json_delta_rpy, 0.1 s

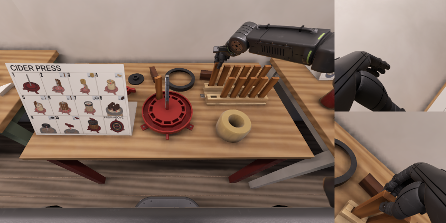R 683 -233 167, 0 1 -100, 100 0 0, 7, tips 12 29 105, 21 49 106, 5 49 105, -8 33 51, -18 33 46. L 451 404 419, 55 -27 -79, -71 34 -62, 81, tips 13 10 103, 18 -89 104, 3 -90 105, -11 -90 102, -24 -88 86. Base. Head 0 54. Camera 126 1 585, 58 0 -82, 0 -100 0

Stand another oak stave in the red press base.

{"right": {"position": {"x": -3.7, "y": 8.4, "z": 6.5}, "grip": 0.00, "little": {"little_x": -0.4, "little_y": 1.0, "little_z": -1.0}}}
